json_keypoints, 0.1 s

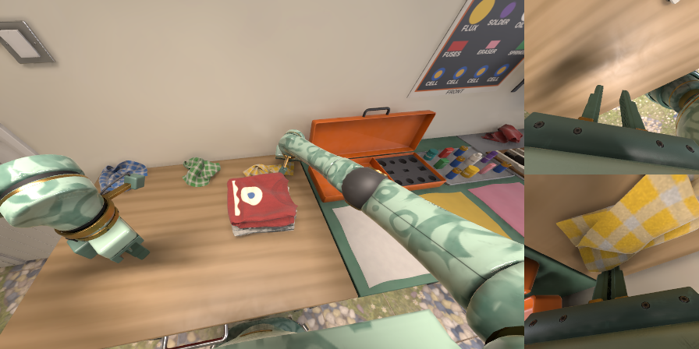R 717 -211 797, 49 -16 -86, 30 95 0, 2. L 323 236 964, 1 -1 -100, -67 -74 0, 28. Base. Head -8 48. Camera 153 -11 1348, 66 -9 -74, -14 -99 0
{"right": {"points": [658.7, -192.3, 900.1, 714.1, -221.7, 797.2, 720.9, -200.5, 797.2]}, "left": {"points": [321.9, 237.1, 1084.0, 306.7, 218.6, 964.0, 339.0, 254.1, 964.1]}, "base": [0.0, 0.0, 0.000], "head": [-0.139, 0.837]}

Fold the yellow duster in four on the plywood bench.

{"right": {"points": [655.4, -193.7, 917.2, 712.4, -221.4, 814.8, 718.2, -202.3, 814.8]}, "left": {"points": [322.4, 236.9, 1084.0, 307.2, 218.4, 963.9, 339.5, 253.9, 964.0]}, "base": [0.0, -0.3, 0.000]}
